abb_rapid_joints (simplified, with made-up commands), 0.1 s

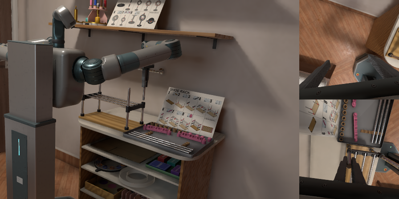R joints 114 40 -105 101 -72 88 -29, 598 -221 292, 0 0 -100, -100 5 0, 15. L joints 93 84 -75 123 -80 104 -118, 419 481 260, 0 0 -100, 39 -92 0, 128. Torso joints 665. Base. Camera -956 -1132 602, 85 47 -22, 50 -86 8
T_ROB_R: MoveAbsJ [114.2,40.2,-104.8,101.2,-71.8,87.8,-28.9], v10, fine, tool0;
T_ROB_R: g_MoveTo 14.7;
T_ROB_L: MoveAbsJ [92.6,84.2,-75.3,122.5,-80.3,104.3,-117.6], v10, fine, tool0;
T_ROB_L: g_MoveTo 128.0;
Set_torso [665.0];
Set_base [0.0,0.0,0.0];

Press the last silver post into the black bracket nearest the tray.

T_ROB_R: MoveAbsJ [114.2,40.4,-104.8,101.2,-71.9,87.8,-29.1], v10, fine, tool0;
T_ROB_R: g_MoveTo 0.0;
